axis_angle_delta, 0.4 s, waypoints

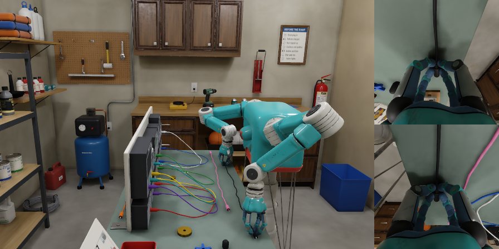R 234 -86 15, 4 -20 -98, 79 -60 15, 14, tips 0 -11 123, 12 0 124, 0 16 124, -16 0 124. L 171 567 14, -1 20 -98, -64 -75 -14, 15, tips 0 12 123, 12 0 123, 0 -16 124, -17 0 124. Base. Camera 363 1468 626, 6 -97 -24, -100 -7 2

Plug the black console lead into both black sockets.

right position: 0.0 0.0 -0.2; rotation: -0.62 0.73 -0.28 0.2; gripper: 0.0; thumb: 0.0 1.6 -1.0; index: -2.4 0.0 -1.6; middle: 0.0 -2.5 -1.5; ring: 2.5 0.0 -1.5
left position: 0.0 0.0 -0.1; rotation: -0.59 0.78 0.20 0.1; gripper: 0.0; thumb: 0.0 -1.6 -1.0; index: -2.5 0.0 -1.7; middle: 0.0 2.7 -1.6; ring: 2.7 0.0 -1.7
base: 0.0 0.0 0.0
